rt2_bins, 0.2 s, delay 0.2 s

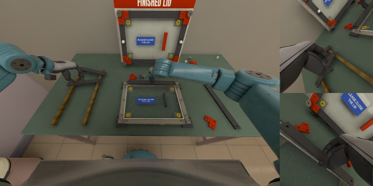R 570 -76 47, 0 2 -100, 100 -2 0, 25, tips 15 26 124, 23 66 125, 6 66 125. L 496 322 139, 0 0 -100, -95 30 0, 19, tips 15 -30 124, 24 -63 125, 7 -63 125. Base. Head 0 55. Camera 161 0 500, 57 0 -82, 0 -100 0

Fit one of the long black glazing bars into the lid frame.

0 128 128 128 128 127 128 228 128 128 128 128 128 128 128 128 128 128 128 128 128 128 128 205 128 128 128 128 128 128 128 128 128 128 128 128 128 128
